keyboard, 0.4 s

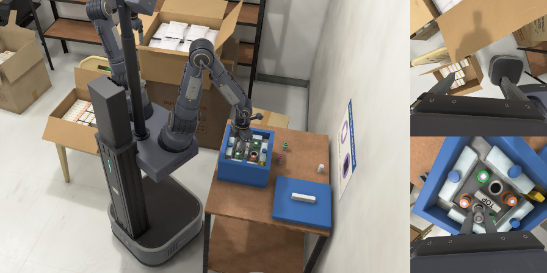R 186 1301 1222, 0 100 0, 50 0 -87, 23. L -359 1145 1860, 0 100 0, 71 0 -71, 110. Base. Camera 1436, 2 72 70, 100 -2 0

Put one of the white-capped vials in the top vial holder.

R> a1 f1 w1 x8
